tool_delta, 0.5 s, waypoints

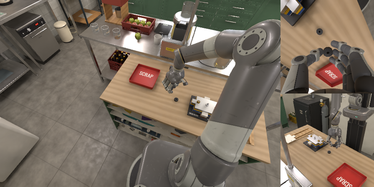R 225 725 534, 0 100 -1, -90 0 -43, 28, tips 0 -24 176, 30 19 177, 0 27 179, -30 18 177. Base. Camera 1729, 0 83 55, 100 0 0

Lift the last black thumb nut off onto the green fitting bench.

R468529574500499511485t500505499i500500500m500492498r500500500 B500500500
